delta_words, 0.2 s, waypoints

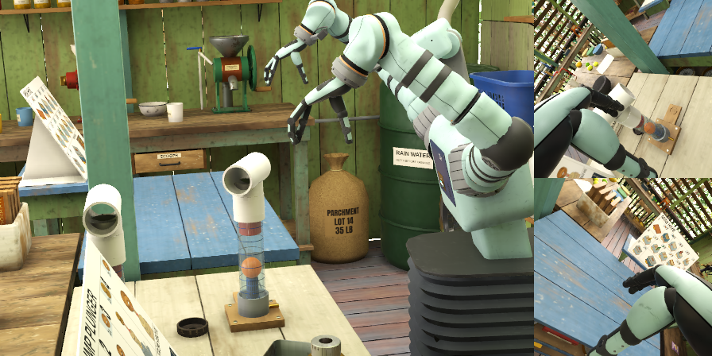R 44 239 2113, 0 100 0, -100 0 3, 81, tips 13 -10 103, 18 89 104, 3 90 105. L 88 259 1381, 0 100 0, 96 0 -27, 81, tips 12 8 104, 18 -86 105, 3 -87 105. Base. Camera 601, -1 23 97, 100 4 0

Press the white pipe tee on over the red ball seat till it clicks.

done
